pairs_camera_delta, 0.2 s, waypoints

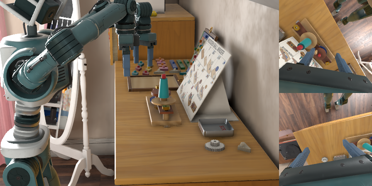R -44 -82 1558, 2 96 28, -6 -28 96, 110. L 14 -127 1891, 1 96 29, -70 -20 68, 68. Base. Camera 1660, -1 -96 -28

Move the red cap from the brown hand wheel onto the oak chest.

R: position x=+0 y=+0 z=+0 | L: position x=+38 y=+22 z=+34 rotation rx=-0.2 ry=-11.5 rz=-3.4 grip=-32 | base forward=+0 left=+0 turn_left=+0.0
